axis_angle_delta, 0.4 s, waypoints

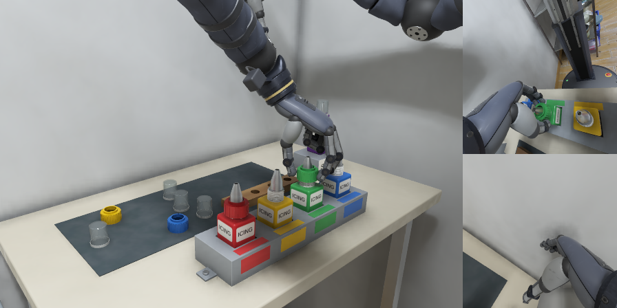R 681 -192 314, 0 0 -100, 100 0 0, 96, tips 15 -12 123, 21 106 124, 4 106 125, -13 107 122, -28 104 102. L 390 -48 107, 0 1 -100, 85 53 1, 36, tips 16 -20 124, 24 -70 126, 7 -71 125, -10 -43 56, -22 -42 51. Camera 21 504 374, 67 -66 -34, -70 -72 0

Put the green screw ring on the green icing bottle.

right position: -0.1 0.2 0.0; rotation: -0.96 -0.27 -0.06 0.1
left position: -0.2 0.0 0.0; rotation: -0.01 -0.01 1.00 44.9; gripper: 4.6; thumb: 0.0 0.2 0.0; index: -0.1 -0.8 -0.1; middle: 0.0 -0.6 0.0; ring: 0.0 0.3 0.8; little: 0.1 0.2 0.6
